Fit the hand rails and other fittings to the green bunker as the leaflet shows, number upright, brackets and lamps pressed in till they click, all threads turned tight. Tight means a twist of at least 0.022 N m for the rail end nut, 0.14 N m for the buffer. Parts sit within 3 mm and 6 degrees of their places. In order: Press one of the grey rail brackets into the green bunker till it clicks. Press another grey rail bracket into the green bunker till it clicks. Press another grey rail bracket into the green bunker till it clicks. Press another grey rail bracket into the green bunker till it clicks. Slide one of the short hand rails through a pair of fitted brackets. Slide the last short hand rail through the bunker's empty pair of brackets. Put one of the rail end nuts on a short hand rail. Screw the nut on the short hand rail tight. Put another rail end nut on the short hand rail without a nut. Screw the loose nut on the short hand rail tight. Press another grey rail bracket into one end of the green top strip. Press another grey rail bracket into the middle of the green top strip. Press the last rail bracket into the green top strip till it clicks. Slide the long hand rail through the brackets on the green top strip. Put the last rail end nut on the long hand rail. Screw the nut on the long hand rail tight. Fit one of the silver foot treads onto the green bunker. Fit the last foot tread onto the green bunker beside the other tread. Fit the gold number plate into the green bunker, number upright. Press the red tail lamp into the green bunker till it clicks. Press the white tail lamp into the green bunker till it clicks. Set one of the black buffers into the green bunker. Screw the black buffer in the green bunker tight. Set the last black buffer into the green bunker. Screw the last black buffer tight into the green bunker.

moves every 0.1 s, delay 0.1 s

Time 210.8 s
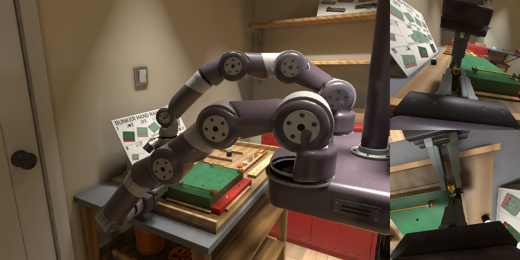C514 R477603483499600501416499554002e532505473 L473605475555499583583500445019e487558407

L503481499
L500485501
L497495503
L497508503
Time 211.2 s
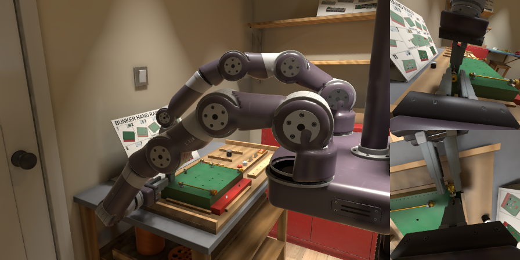C514 R477603483499600501416499554002e532505472 L473600476555500584584500445019e486551407

L500518501
L503514498
L506503496
L505489497
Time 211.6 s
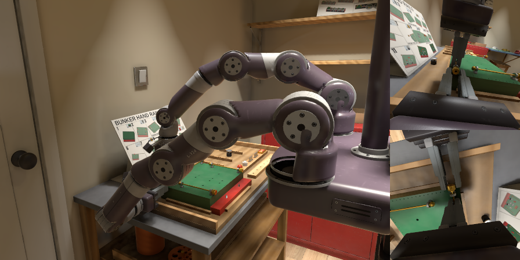C514 R477603483499600501416499554002e532505473 L473605475555499583583500445019e487558407

L503481499
L500484501
L497494503
L497508503
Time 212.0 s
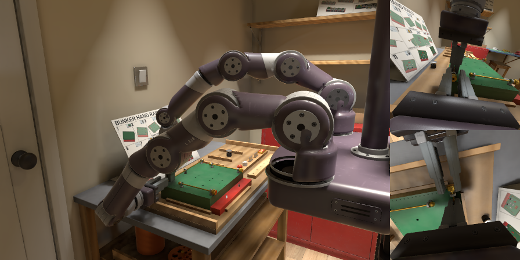C514 R477603483499600501416499554002e532505473 L473600475555500584584500445019e486551407

L500518501
L503514499
L506503496
L505489497
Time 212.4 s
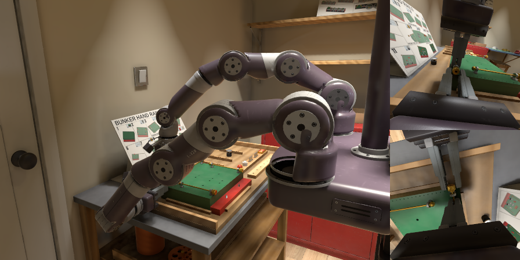C514 R477603483499600501416499554002e532505473 L473605475555499583583500445019e487558407

L503480499
L500484501
L497495503
L497509502
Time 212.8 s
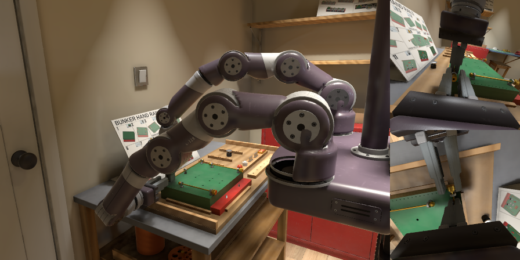C514 R477603483499600501416499554002e532505472 L473600476555500584584500445019e486551407

L500518501
L503513498
L506503496
L505489497
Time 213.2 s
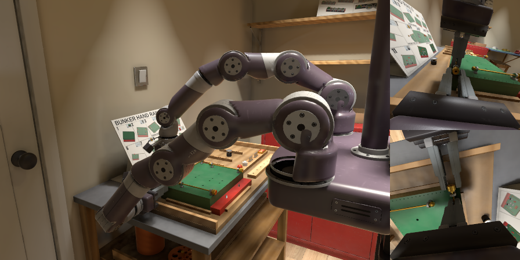C514 R477603483499600501416499554002e532505473 L473605475555499583583500445019e487558407

L503480499
L502484500
L501493501
L500498501
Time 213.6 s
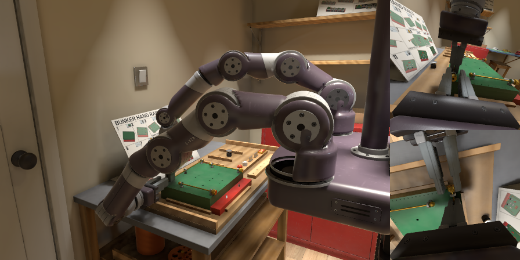C514 R477603483499600501416499554002e532505472 L473600475554500584584500446019e486551407

hold
hold
hold
L499499501
L498501502
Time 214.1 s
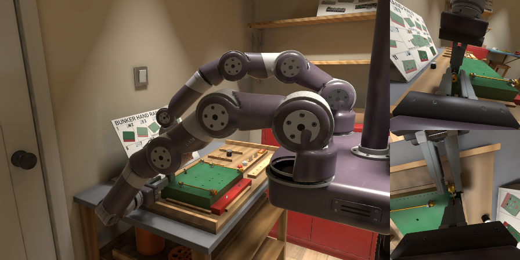C514 R477603483499600501416499554002e532505473 L473600475555500584584500445019e486551407

L499510502
L500517501
L503513498
L506503496
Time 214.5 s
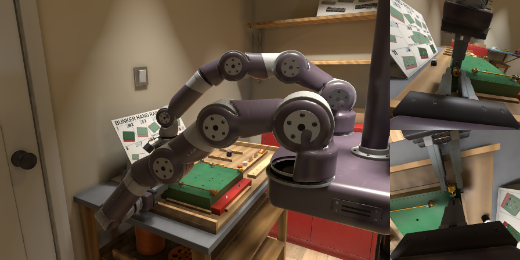C514 R477603483499600501416499554002e532505473 L472604476555499583583500445019e487558407

L506490497
L504481499
L500485501
L497495503
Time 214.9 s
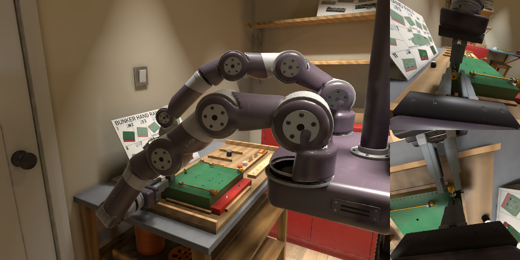C514 R477603483499600500416499554002e532505473 L473601475554500584584500446020e486552407

L497508503
L500517501
L503514498
L506503496
